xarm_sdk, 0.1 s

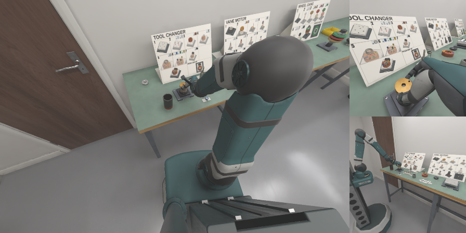R 569 47 942, 44 51 -74, 76 -65 0, 30, tips 14 13 124, 15 71 125, 6 45 63. Base. Camera 8 166 1483, 52 -5 -85, -10 -99 0
arm.set_servo_cartesian([569.3, 46.7, 942.4, -180.0, -42.3, 49.3])
arm.set_gripper_position(262)
arm.move_thumb(14.4, 13.4, 124.3)
arm.move_index(15.2, 71.0, 125.2)
arm.move_middle(6.4, 44.8, 62.7)
base.move(0.0, 0.0, 0.0)

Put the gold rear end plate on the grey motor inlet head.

arm.set_servo_cartesian([569.0, 43.7, 929.3, -180.0, -42.1, 49.3])
arm.set_gripper_position(129)
arm.move_thumb(16.1, 23.9, 123.5)
arm.move_index(16.5, 60.2, 123.1)
arm.move_middle(6.3, 44.9, 62.7)
